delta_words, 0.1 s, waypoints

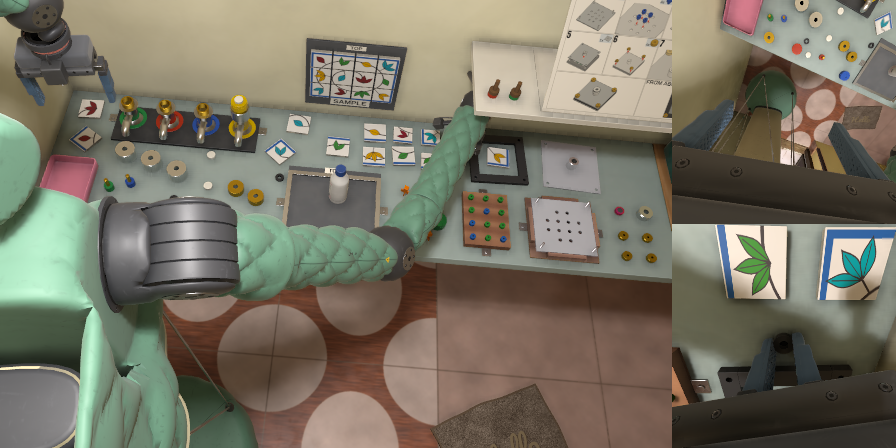R 426 1386 988, 0 100 0, -17 0 99, 21. L -407 853 707, 0 100 0, 99 0 11, 110. Camera 2200, 5 88 48, 100 -6 0

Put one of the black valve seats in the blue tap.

R right 2 up 5 tipaway 1 tipright 6 close 5 L right 0 tipaway 0
